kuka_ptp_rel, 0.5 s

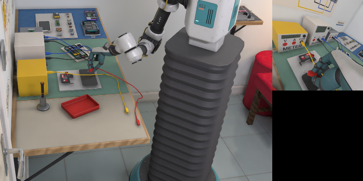R joints -15 19 126 -32 -107 103, 278 -427 109, 25 -21 -94, -23 -96 16, 5, tips 15 36 124, 24 56 125, 6 55 124, -10 42 56, -22 42 51. Torso joints 436. Base. Camera 1565 405 1020, -75 -35 -56, -47 88 8

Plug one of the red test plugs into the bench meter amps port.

PTP_REL {A1 13.69, A2 6.86, A3 -25.06, A4 6.73, A5 -0.50, A6 20.14}
GRIP(0.0)
